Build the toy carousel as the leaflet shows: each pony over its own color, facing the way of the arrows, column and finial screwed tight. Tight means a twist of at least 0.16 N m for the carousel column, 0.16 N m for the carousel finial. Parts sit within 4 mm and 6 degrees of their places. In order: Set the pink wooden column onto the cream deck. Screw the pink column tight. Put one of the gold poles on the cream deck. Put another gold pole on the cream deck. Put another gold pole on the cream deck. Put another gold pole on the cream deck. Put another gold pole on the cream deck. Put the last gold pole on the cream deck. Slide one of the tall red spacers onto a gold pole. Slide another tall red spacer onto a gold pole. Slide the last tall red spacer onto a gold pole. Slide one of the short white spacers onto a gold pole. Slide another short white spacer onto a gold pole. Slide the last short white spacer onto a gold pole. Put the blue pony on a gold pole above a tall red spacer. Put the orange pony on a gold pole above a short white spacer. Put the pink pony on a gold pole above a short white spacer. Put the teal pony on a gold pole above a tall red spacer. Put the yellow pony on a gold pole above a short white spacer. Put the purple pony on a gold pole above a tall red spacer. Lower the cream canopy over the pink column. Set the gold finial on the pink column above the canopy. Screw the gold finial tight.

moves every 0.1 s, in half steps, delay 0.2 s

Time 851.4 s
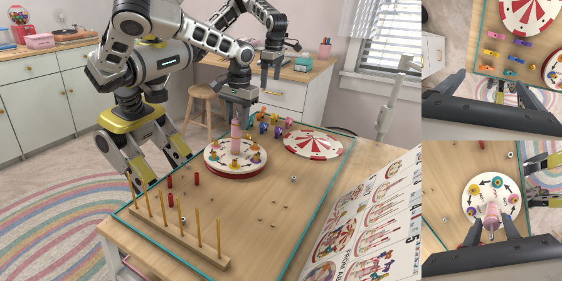C530 R523597443500600500423500563043e461515418 L561588516500600500444500417110e537518582

R500500500500414500500
R500500500500396500500
R500500500500392500500
R500500500500390500500
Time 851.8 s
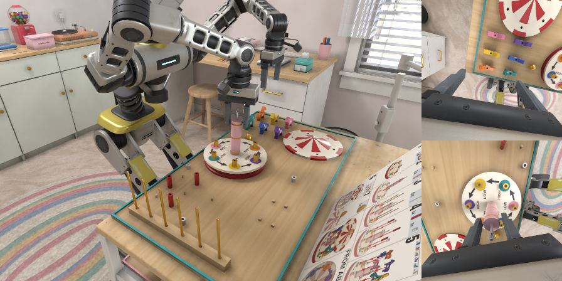C530 R523597443500600500403500525043e461518415 L561588516500600500444500417110e537518582

R500502498500390500500
R500502500498392500500e501520486
R500500500498392498500
R500498502500392500500
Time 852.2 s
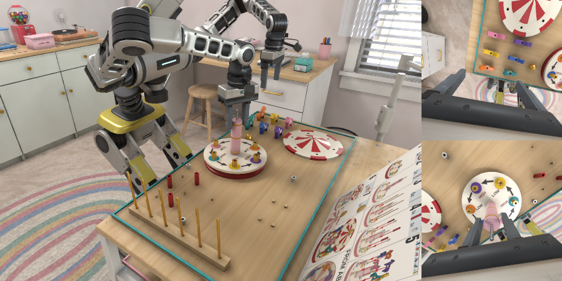C530 R523597443500600500416500446043e462524410 L561588516500600500444500417110e537518582

R500500500500392500500
R502500500500392500500e502520488
R500502500500390500500
R500502500500390500500
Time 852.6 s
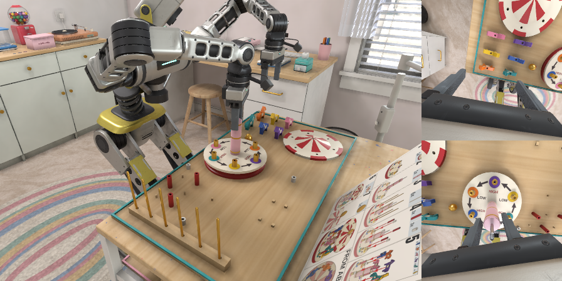C530 R523597443501600500482500402043e462529407 L561588516500600500444500417110e537518582

R500500500500392500500
R500498500500392500500e502518492
R500500500500398500500
R500502500500436500500
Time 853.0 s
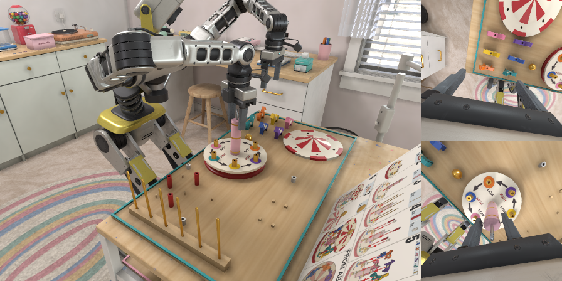C530 R523597443501600500560500420043e463534404 L561588516500600500444500417110e537518582

R500500500500478500500
hold
R500500500500500500482
hold
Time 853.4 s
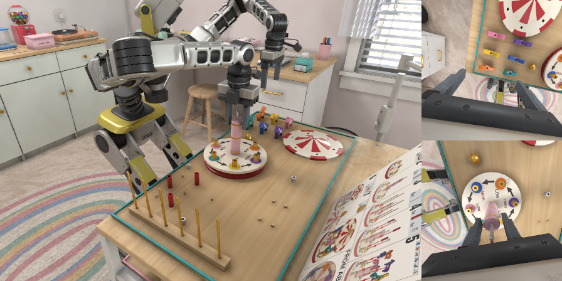C530 R523597443500600500586500449043e463537403 L561588516500600500444500417110e537518582

hold
hold
R500500500500508500500
R500500500500546500492
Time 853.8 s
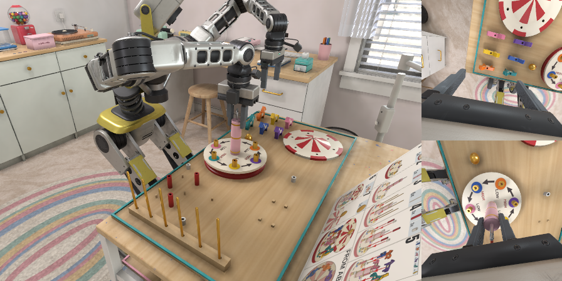C530 R523597443500600500586500449031e463537403 L561588516500600500444500417110e537518582

R500502500500586500500e498480508
R500502500500606500500
R500502500500610500500
R500502500500610500500
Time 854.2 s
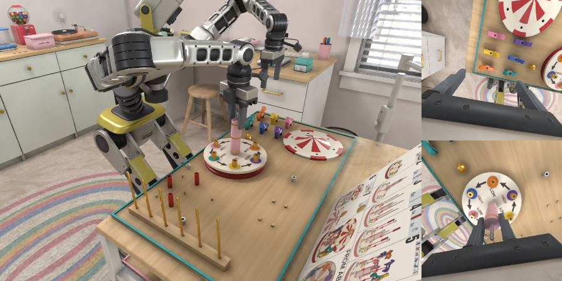C530 R523597443501600500556500417031e462534404 L561587516500600500444500417110e537518582

R500502500500608500500e498476512
R500504500500608500500
R500504500502610500500
R500504500502610500500
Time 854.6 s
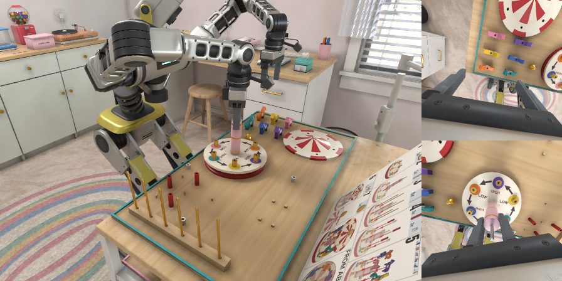C530 R523597443500600500478500403031e462530406 L561588516500600500444500417110e537518582

R500504500500608500500e499474518
R500504500500608500500
R500506500500610500500
R500506500500610500500
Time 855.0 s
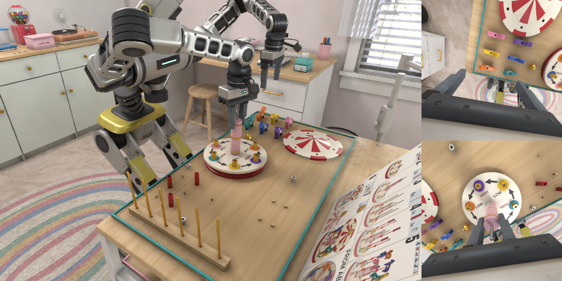C530 R523597443500600500413500450031e462525410 L561588516500600500444500417110e537518582

R500506500500608500500
R500506500500608500500e499472526
R500506500500602500500
R500506500500566500500
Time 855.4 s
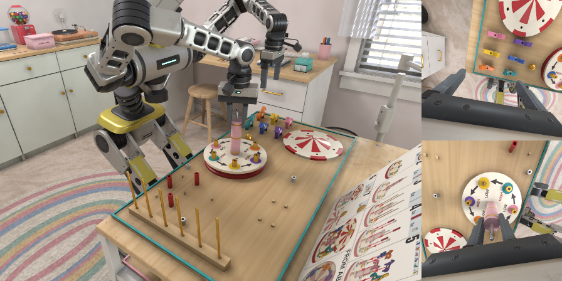C530 R523597443500600500404500529031e462519414 L561588516500600500444500417110e537518582

hold
R500506500500510500500
R500504500500508500500
hold
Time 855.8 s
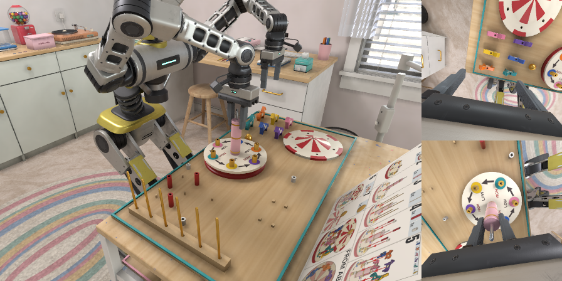C530 R523597443500600500422500563031e461516418 L561588516500600500444500417110e537518582

hold
R500504500500504500515
hold
R500502500
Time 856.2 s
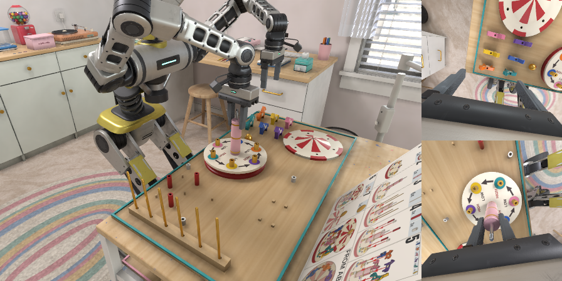C530 R523597443500600500424500564033e461515418 L561588516500600500444500417110e537518582

hold
R498484498500498500500
R499458494
R495442475502492498500
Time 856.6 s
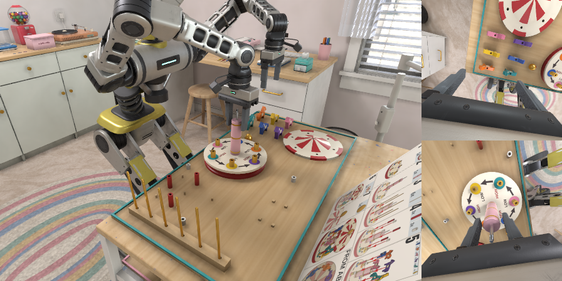C530 R523598443500600500424500565046e462516418 L561588516500600500444500417110e537518582

R484444446502482500500
R477460420500476500500
R473484407500472500500
R472502401500468500478
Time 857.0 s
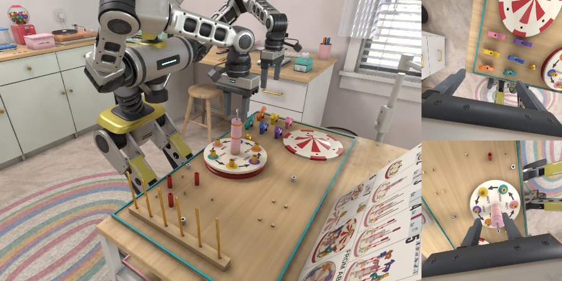C530 R521586435500600501419500558046e455514415 L561588516500600500444500417110e537518582

R471508399500468500500e456546443
R471508399500468500500e458552445
R471508397500470500500
R473506399500470500500
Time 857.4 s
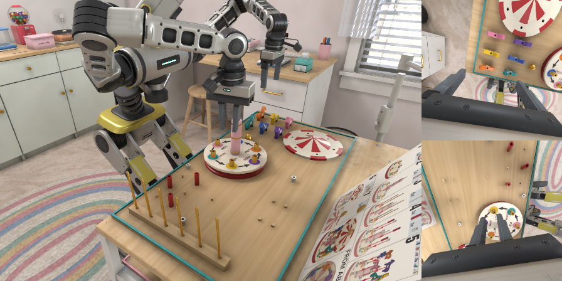C530 R515586413500600501407500537024e445520403 L561587516500600500444500417110e537518582

R471506399500468500500
R471508399500468500500
R471508399500468500500
R472506401500468500500
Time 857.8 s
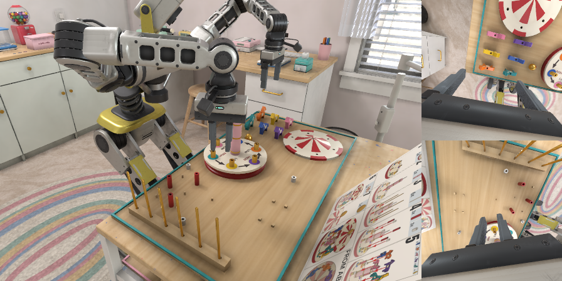C530 R509588391500600502401500515024e437529396 L561588516500600500444500417110e537518582

R472506401498468500500
R472506401498468500500
R474506405500470498500
R478506422500476498500
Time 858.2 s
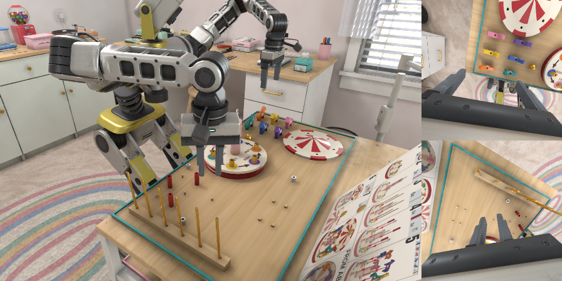C530 R502589368500600502400500491024e435535393 L561588516500600500444500417110e537518582

R486504448498482500500
R493500472498490502500
R497500485500496500500
R500502492500498500500
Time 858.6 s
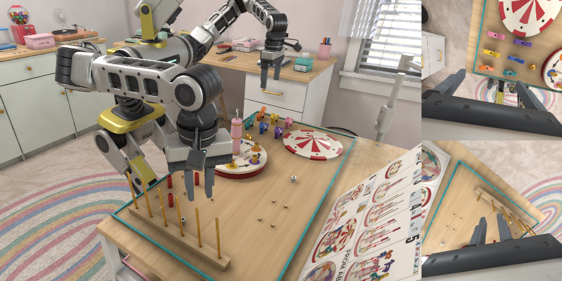C530 R498590354500600503403501475024e437539392 L561588516500600500444500417110e537518582

hold
hold
hold
hold
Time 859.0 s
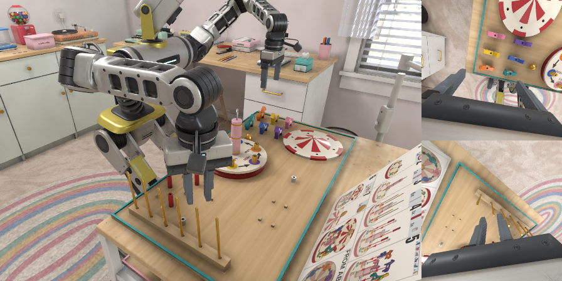C530 R498590352500600503404501473024e439539392 L561588516500600500444500417110e537518582

hold
R495524503499500494500
R493550505498500489500
R495568503e473518491
R502570502
R504560503
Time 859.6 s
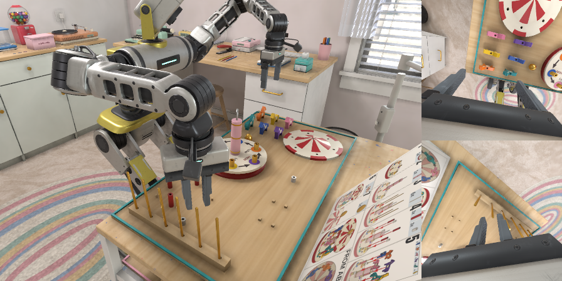C530 R497596353504600502404504474024e434541390 L561588516500600500444500417110e537518582

R500542500
R500522500
hold
hold
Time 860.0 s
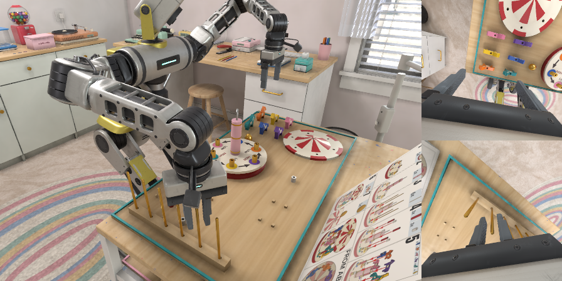C530 R498608353504600502404505474024e434545389 L561588516500600500444500417110e537518582

R500500500500500500476
hold
hold
hold
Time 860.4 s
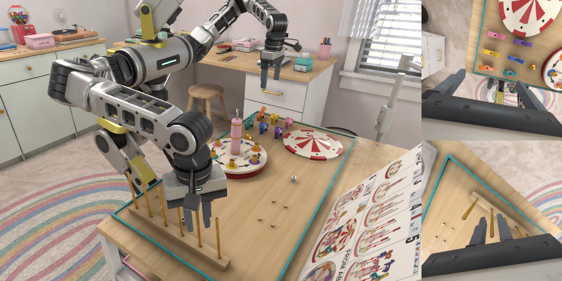C530 R498609353504600502404505474015e434546389 L561588516500600500444500417110e537518582

hold
hold
R500478500
R498456502
R495448515500496500500
